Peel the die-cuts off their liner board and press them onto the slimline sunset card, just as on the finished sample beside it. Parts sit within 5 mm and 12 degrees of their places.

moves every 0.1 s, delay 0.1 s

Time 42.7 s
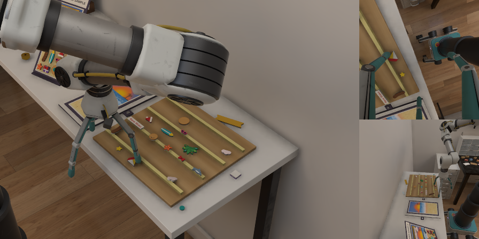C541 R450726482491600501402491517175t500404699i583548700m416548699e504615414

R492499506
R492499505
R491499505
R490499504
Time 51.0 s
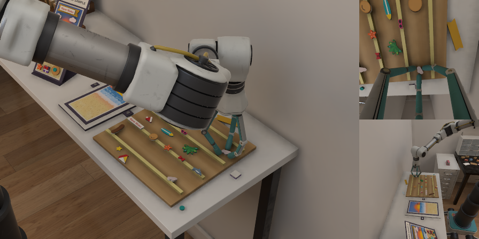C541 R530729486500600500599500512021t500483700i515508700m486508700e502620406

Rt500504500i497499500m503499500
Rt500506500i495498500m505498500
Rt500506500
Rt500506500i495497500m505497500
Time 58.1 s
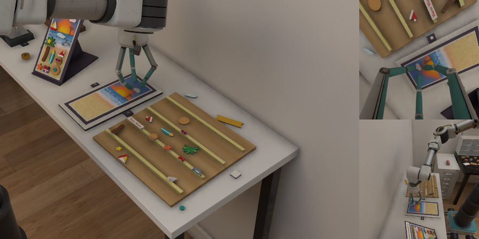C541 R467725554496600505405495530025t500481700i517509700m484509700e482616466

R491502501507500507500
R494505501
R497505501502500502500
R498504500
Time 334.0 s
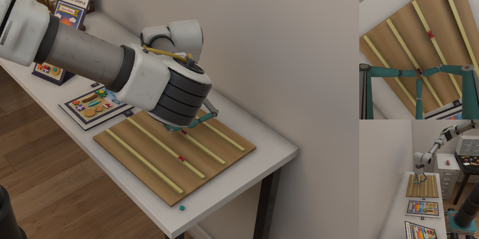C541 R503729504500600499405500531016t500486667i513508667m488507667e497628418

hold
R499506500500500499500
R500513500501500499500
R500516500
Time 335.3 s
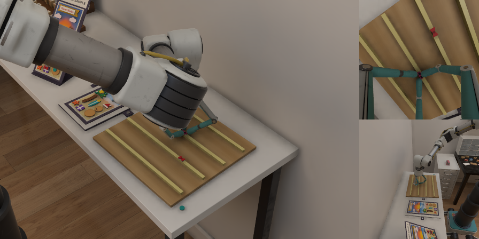C541 R504734504500600500405500531009t500490668i510506668m491505667e495630418

Rt500505500i500501500m505498500
Rt500505500m505498500
Rt500505499
Rt500501499i498499499m502500499
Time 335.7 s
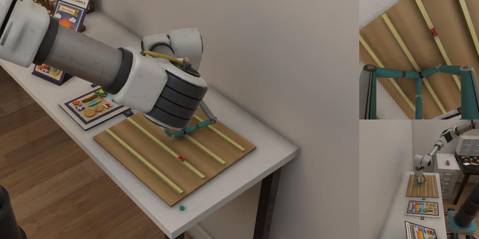C541 R504734504500600500405500531004t500495668i511507668m494503668e495630419

Ri497498498m502499498
Rt500501499i496498498m503499498
Rt500502499
Ri497498499
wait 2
R498495500e503495500
R497491500
R493488503
R485488507i496498498
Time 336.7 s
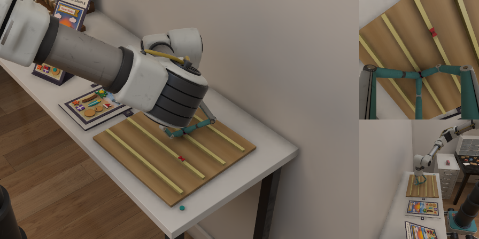C541 R503733504500600500405500531004t500495667i511506668m494503668e496629418

R469490515500501500500
R452492522
R440494528500502500500
R434496530
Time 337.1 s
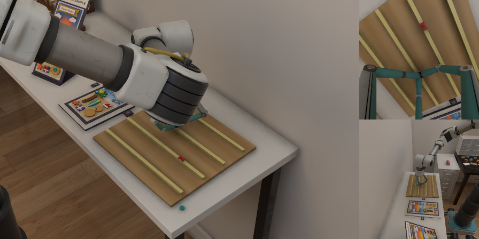C541 R493730509500600500405500531004t500495667i511506668m494503668e494631423

R432497531500502500500
R431499531500502500500
R431499531500502500500
R431499531500502500500e476514537
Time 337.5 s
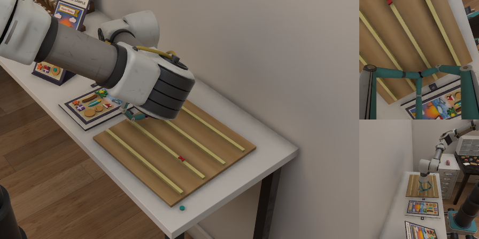C541 R472730519500600500406500534004t500495667i511506668m494503668e488636433

R432500531e474513538
R436501529500502500500e473512536
R448503524
R462503517
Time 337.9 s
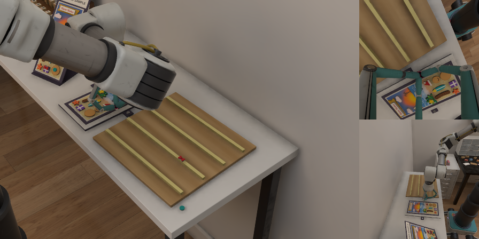C541 R451730529500600500406500535004t500495667i511506668m494503668e479640445

R478502509
R489501504
hold
hold
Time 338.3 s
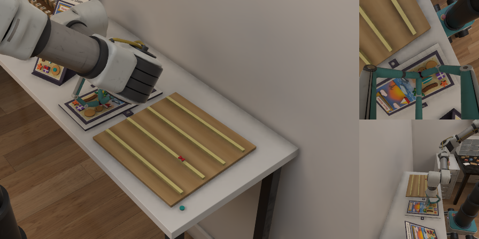C541 R444731532500600500407500536004t500495667i511506668m494503668e476642448

hold
R498504501500502500500
R499508502500503500500
R499510502500503500500
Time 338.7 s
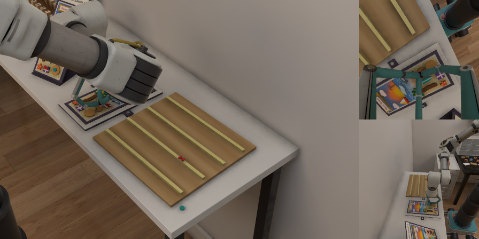C541 R444732532500600500407500537004t500495667i511506668m494503668e475642448

R499508502
R499505501
R498503500i497499498m502500499
Rt500501500i499500500m501500500
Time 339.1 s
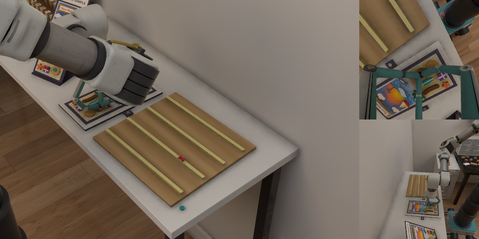C541 R444735533500600500408500539004t500495667i511506668m494503668e474643448

Rt500499500i501500500m499500500
Rt500498500i501501500m499501500
Rt500497500i502501500m498501500
Rt500493500i504503500m495503500
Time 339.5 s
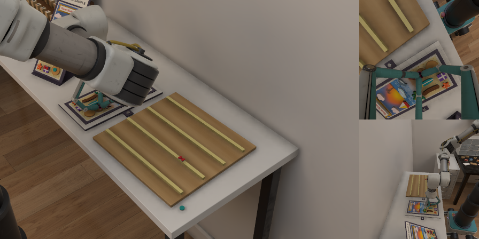C541 R444735532500600500408500539007t500493667i512507668m493504668e474643448

Ri502501500
Ri500500499
Ri497498499
R499497500
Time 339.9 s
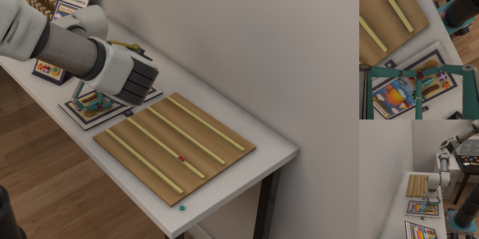C541 R444735532500600500408500539016t500487667i513508668m488506668e474643448

R499494500t500498500i500500499m499502500
R499491500i501501500
R499489500
R499491500
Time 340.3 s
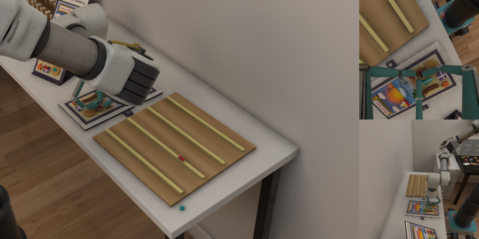C541 R444733532500600500408500539018t500485667i513508667m487508668e475642448

hold
hold
hold
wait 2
R499499496498500498500t500497500i502501500m497501499
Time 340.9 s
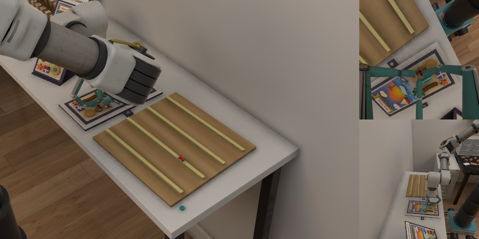C541 R444732532500600500408500539018t500485667i513508667m487508668e475642448

R500500492496500497500t500496500i504502500m496502499
R500500489495500496500
R500501489494500496500
R500503492
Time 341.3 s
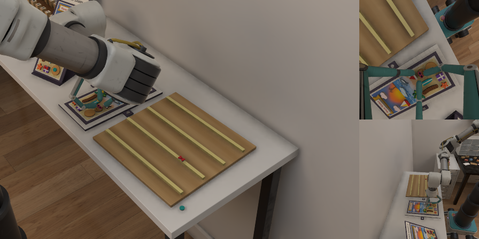C541 R444732530503600496408504539026t500481668i517510668m483510667e475642449

R499505496
R499505498499500499500
R499504499
R499502500
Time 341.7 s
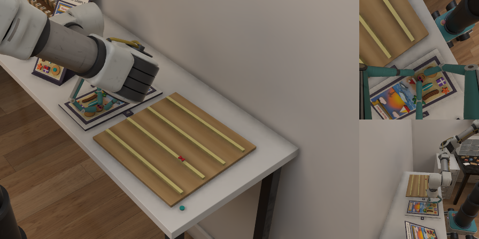C541 R445733528505600493408507539026t500481668i517510668m483510667e474642449

R499501500
hold
hold
R499500500
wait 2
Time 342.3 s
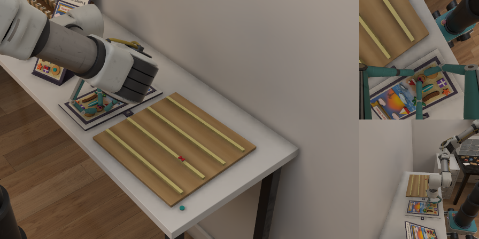C541 R445734528505600493408507538026t500481668i517510668m483510667e474643449

R498500500
Rm500500501
hold
R499500500m500500501
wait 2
R499498500
R499496501
R498495505
R497496509
R496499508
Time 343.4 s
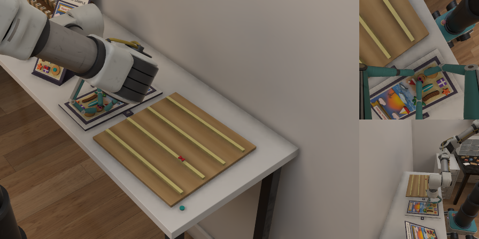C541 R445733528505600493408507538026t500481668i517510668m483510668e474642450

R497502506
R499504502
hold
R499502499
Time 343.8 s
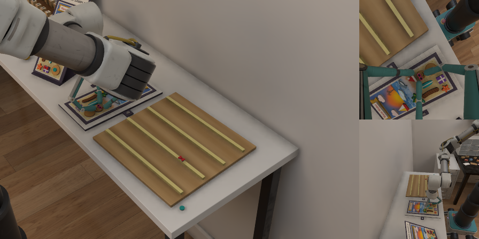C541 R444734530505600493408507538026t500481668i517510668m483510668e473642452

R499500498
R499500497
hold
R499500498
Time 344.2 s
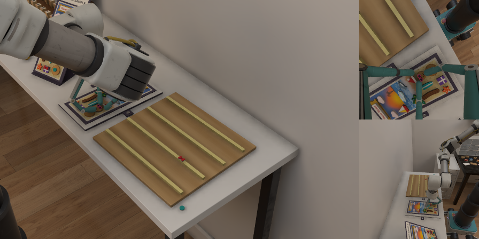C541 R444735530505600493408507538026t500481668i517510668m483510668e473643451

R499499499
R498494501
R498489504
R498489506502500501500
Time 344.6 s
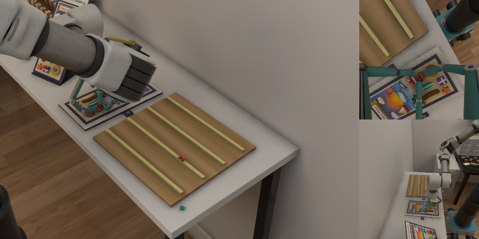C541 R444734529505600493408507538026t500481668i517510668m483510668e473642451

R499492507505500503500
R500496506506500504500
R500497505506500504500
hold
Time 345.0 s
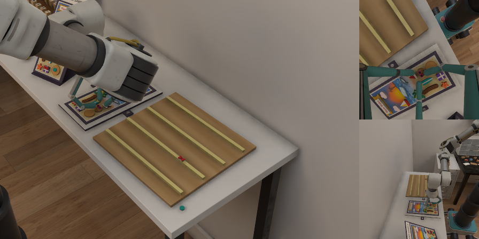C541 R444732532502600498408503539026t500481668i517510668m483510668e475642449

hold
hold
hold
hold
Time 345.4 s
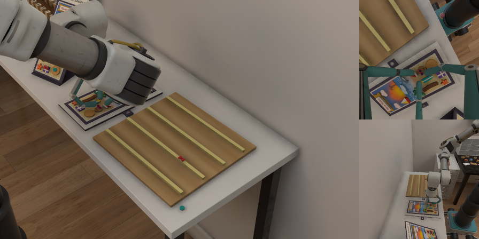C541 R444732532500600500408500539026t500481668i517510668m483510668e475642448

R502497494500501500500t500503500i498498500m503498500
R508495485500502500500t500502499i498499499m502499499
R518494469500505500500t500504498i495497498m505497497
R529495454500507500500t500501500i499500500m501500500
R536496442500508499500t500502499i498499499m503499499e530494441
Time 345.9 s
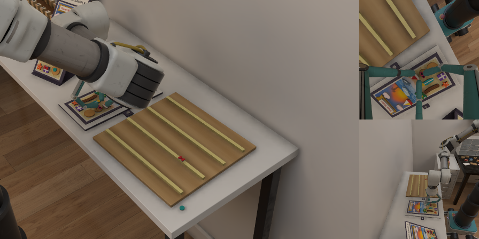C541 R447730527500600500409500542019t500484666i514508666m487508666e480642440

R539497436500509499500t500500501i500500501m500500501
R540498434500509499500t500501500i498499500m502499500
R540499434500509500500t500500501i500500501m499500501
R541499434500509500500
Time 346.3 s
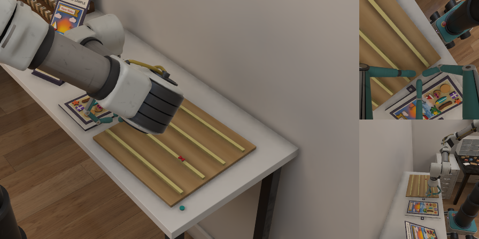C541 R460730507501600501414500550017t500485667i513507667m488507667e489640418

R541499434500509500500
R540499434500509500500
R540499434500509499500
R540499434500510499500
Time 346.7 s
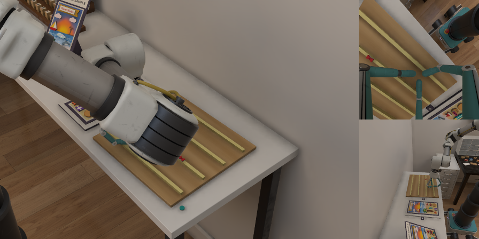C541 R474730486501600501419500559018t500485667i513508667m487507667e492634395

R540499434500510499500e502470435
R541499434500510500500
R541499434500509500500
R540501435500509500500
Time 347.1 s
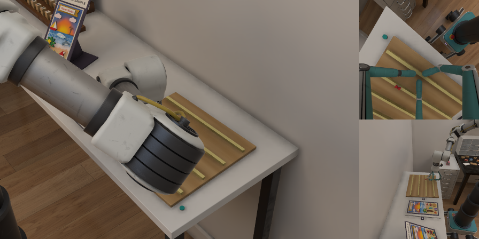C541 R487730464501600502426500567018t500485667i513508667m487507667e492625376

R537503438500508499500
R530506450500507499500
R522507464500505499500
R512505480
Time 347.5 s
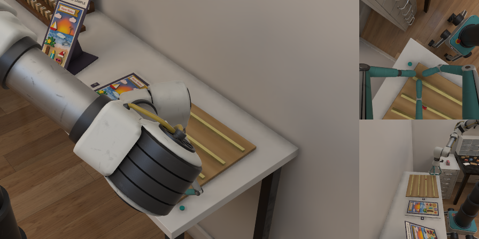C541 R499732446502600502432500573018t500485667i513508667m487507667e490617363

hold
R501500497
hold
hold
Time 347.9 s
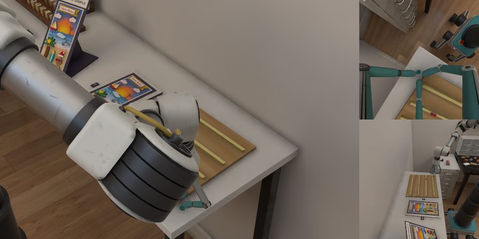C541 R501733442502600502433500574018t500485667i513508667m487507667e489617361

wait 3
R498498501
hold
hold
R499503501501500499500t500501500i499499500m501500500
R499507502502500498500t500503498i496498498m504498498
R499510502503500497500t500501500i499500500m501500500
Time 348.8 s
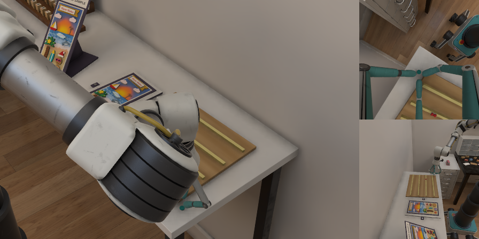C541 R501734442503600502433500574015t500486667i512507667m488507667e489617361

R499511502503500497500t500503499i497498499m503498499
R499511501502500497500t500500501i501500501m500500501
R499510501t500501500i498499500m502499500
R499506501t500499501i501501501m499500501
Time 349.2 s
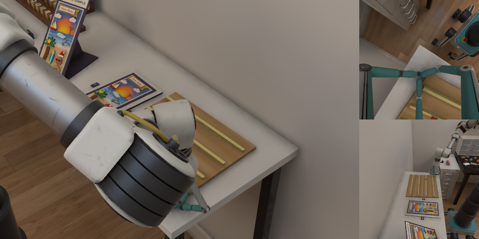C541 R502737443506600505433500574012t500488667i510506667m490506667e488619361

R499503500
hold
hold
hold
Rt500505500i496497500m504498500
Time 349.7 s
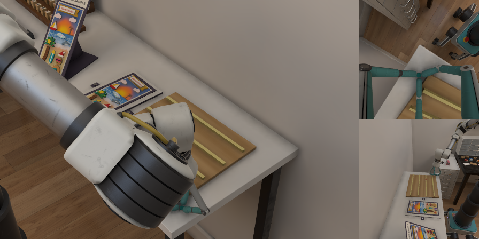C541 R502738443506600505433500574013t500487667i511507667m489506667e488620361

hold
Rt500505500m504498500
Rt500501500i499500500m501500500
Rt500502499i497498498m503498498
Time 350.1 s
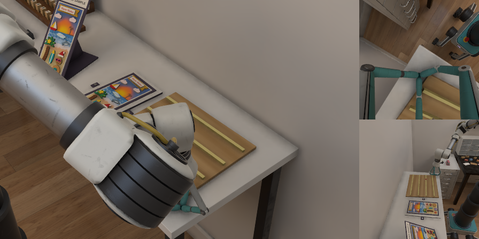C541 R502738443506600505433500574006t500492667i509505668m492505668e488620361

Rt500504497i494497496m506496496
Rt500505497i492496495m508496495
hold
Rt500505497
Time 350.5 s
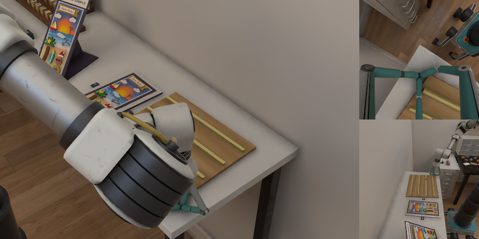C541 R502738443506600505433500574006t500492667i509505668m492505668e488620361

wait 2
R499496500
R499493500
R499488500
R497484501
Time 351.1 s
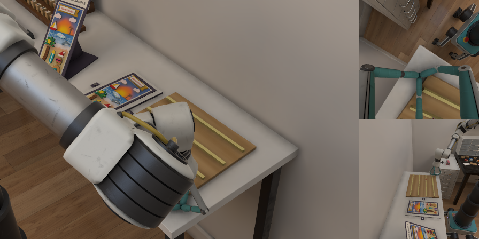C541 R502737443506600505433500574006t500492667i509505668m492505668e488619361

R494482507
R488482514
R477485529500501500500e506507515
R466488543500502500500
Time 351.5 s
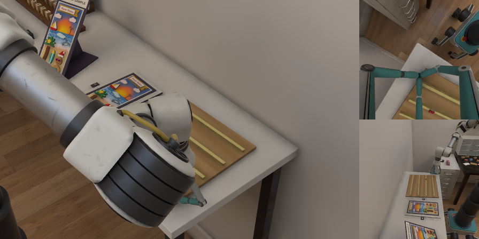C541 R499732446506600505433500575006t500492667i509505668m492505668e489618362

R457491554500503500500
R454493559
R452496561500503500500
R451497561
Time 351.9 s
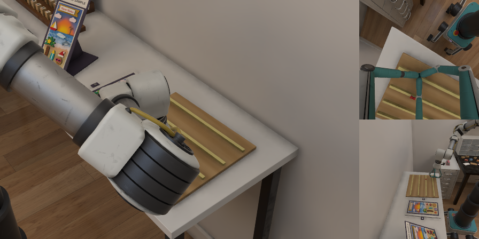C541 R485730464506600505436500576006t500492667i509505668m492505668e490628375

R451498561500503500500
R451498561500503500500e494531559
R451499562500503500500e491529562
R451499562500503500500e487526563
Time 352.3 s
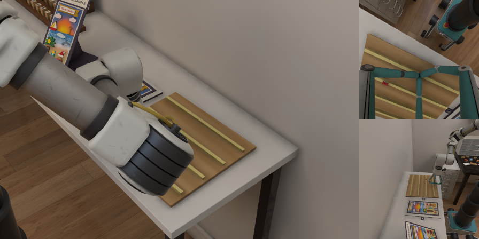C541 R470730484506600504438500579006t500492667i509505668m492505668e488639394

R451499562e483525563
R451499561500503500500e479523563
R451499561e476520564
R451499561501503499500e473517563
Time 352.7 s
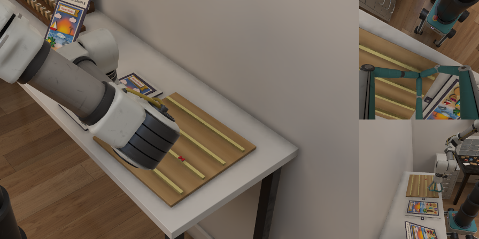C541 R455730503506600504440500580006t500492667i509505668m492505668e482647416

R452500560501503499500
R455501557
R463502546500502500500
R473503533
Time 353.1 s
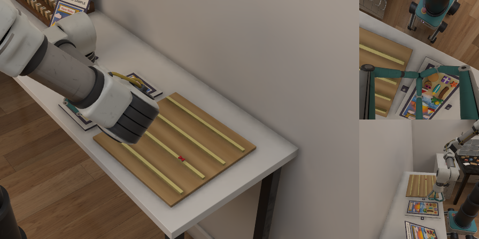C541 R441730522507600504443501582006t500492667i509505668m492505668e472651435

R484502519
hold
hold
R498499500501500500500
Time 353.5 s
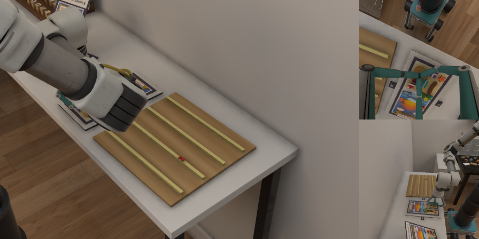C541 R437731526507600504443501582006t500492667i509505668m492505668e469652440

hold
hold
R499502500
R499504501
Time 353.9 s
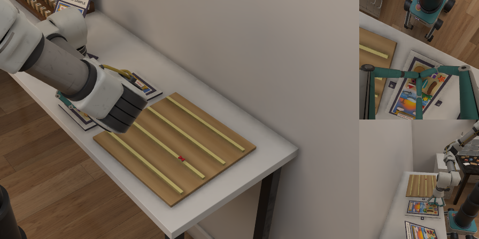C541 R437731526507600505443500582006t500492667i509505668m492505668e469652440

R499505501
R498505501
R499506501
R499506501
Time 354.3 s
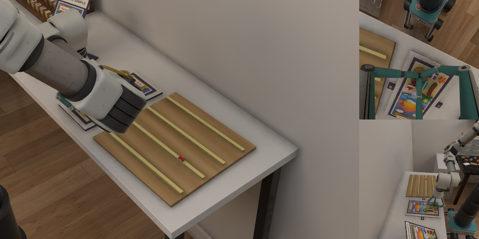C541 R437733526507600504443500582006t500492667i509505668m492505668e468652440

hold
R499502500t500503498i494497496m506496496
R499501500t500501499i498499499m502499499
Rt500499500i501500500m499500500
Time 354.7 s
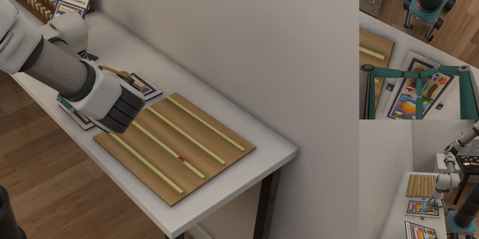C541 R437734527507600505443500582006t500492667i509505667m492505668e468653440

Rt500499500i501501500m499501500
Rt500498500i502501500m498501500
Rt500497500m497502500
Rt500497501m498501500
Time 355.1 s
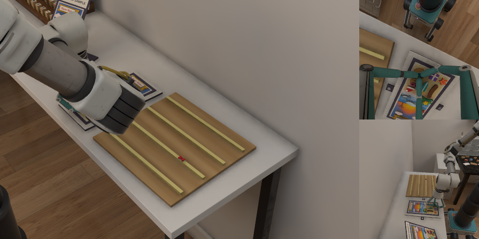C541 R437735527507600505443500582010t500490667i510506668m490506668e468653440

Ri501501500
hold
R499497500
R499494500t500497500i502501500m498501500
R499491500
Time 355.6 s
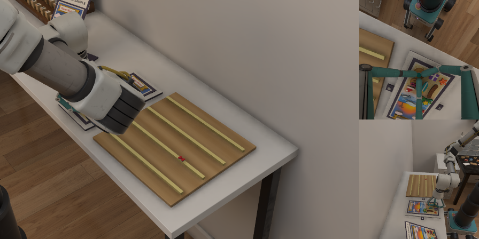C541 R437734527507600505443500582013t500487668i511507668m489506668e468653440

R499489500i502501500
hold
hold
hold
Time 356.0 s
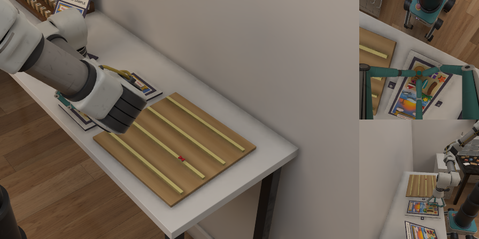C541 R437732526507600505443500582018t500485668i513508668m487507668e469652440

hold
R495499503500500504500t500497500i502501500m498502500
R492500506500500508500t500496500i504502500m496502500
R491500508499500511500i503502500
R491501508499500512500
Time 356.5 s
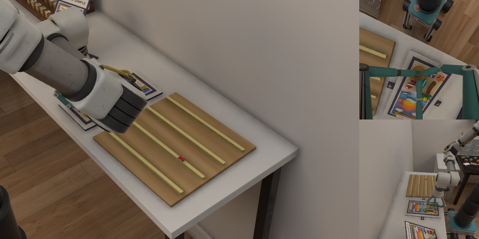C541 R436732527502600505443497582024t500482668i516509668m484509668e468652440

R493503505
R495505503500500505500
R497505501
R499504500
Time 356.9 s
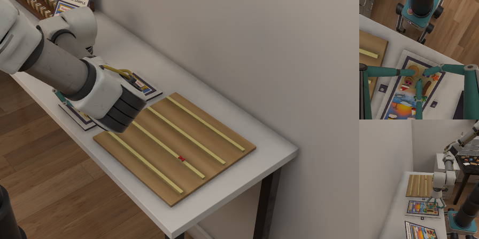C541 R433733529493600504444493582026t500481668i517510668m483509668e468652440

R499502500
hold
hold
R499500500
